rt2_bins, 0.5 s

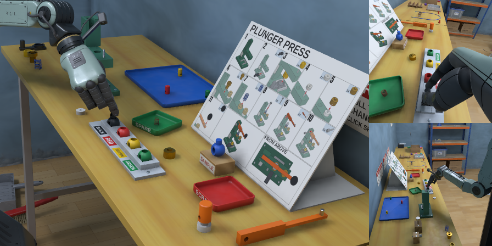R 175 -586 64, 37 -28 -88, -60 -80 0, 1, tips 19 41 148, 22 68 150, 8 54 76, -13 51 68. Camera -740 -1565 623, 71 58 -40, 65 -75 6

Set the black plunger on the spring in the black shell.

0 128 128 124 109 102 129 255 128 128 128 128 128 128 128 128 128 128 128 128
